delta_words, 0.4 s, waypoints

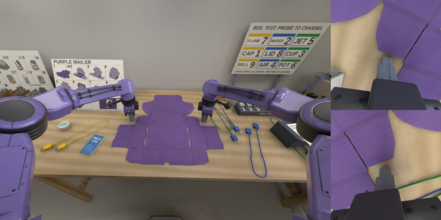R 219 506 464, 4 100 0, 23 -1 97, 0. L -190 509 474, -4 100 0, 19 1 -98, 0. Base. Head 0 43. Camera 522, 0 68 73, 100 0 0

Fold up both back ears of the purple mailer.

R left 1 down 5 tipaway 0 L down 4 tipaway 0 B500500500
